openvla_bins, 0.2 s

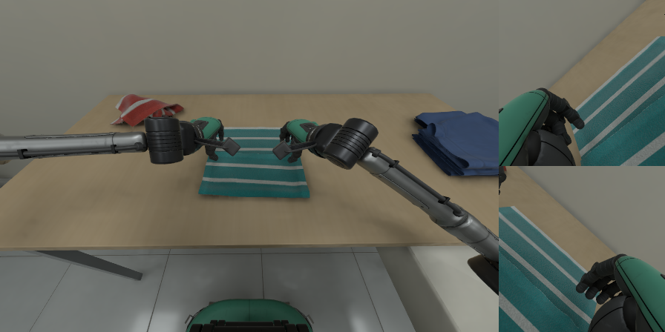R 110 -49 480, -7 40 91, -19 -91 38, 50, tips 15 14 125, 21 79 126, 4 79 126, -13 80 122, -27 82 109. L -90 -55 482, 6 40 92, -18 91 -38, 32, tips 15 -14 124, 15 -79 125, 7 -43 74, -10 -40 66, -21 -39 59. Base. Head 0 35. Camera 1196, 0 -66 -75

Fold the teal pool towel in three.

128 128 128 128 128 128 133 128 128 128 128 128 128 128 128 128 128 128 128 128 128 128 128 128 128 128 128 128 85 128 128 128 128 128 128 128 128 128 128 128 128 128 128 128 141 128 128 128 128
